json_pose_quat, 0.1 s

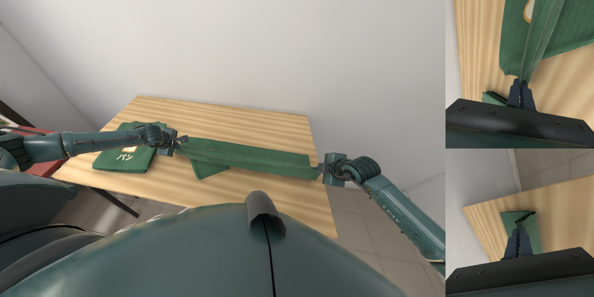R 507 -304 104, 54 1 -84, -84 0 -54, 4. L 508 323 99, 53 3 -85, -85 -1 -53, 4. Base. Head 12 50. Camera 105 16 627, 63 13 -77, 21 -98 0
{"right": {"position": [0.507, -0.304, 0.104], "rotation": [0.202, -0.680, 0.677, -0.198], "gripper": 0.004}, "left": {"position": [0.508, 0.323, 0.099], "rotation": [0.205, -0.684, 0.675, -0.187], "gripper": 0.004}, "base": [0.000, 0.000, 0.000], "head": [0.210, 0.872]}

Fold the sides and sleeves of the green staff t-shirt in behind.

{"right": {"position": [0.528, -0.305, 0.124], "rotation": [0.195, -0.682, 0.678, -0.193], "gripper": 0.000}, "left": {"position": [0.528, 0.323, 0.119], "rotation": [0.200, -0.685, 0.677, -0.179], "gripper": 0.000}, "head": [0.208, 0.869]}
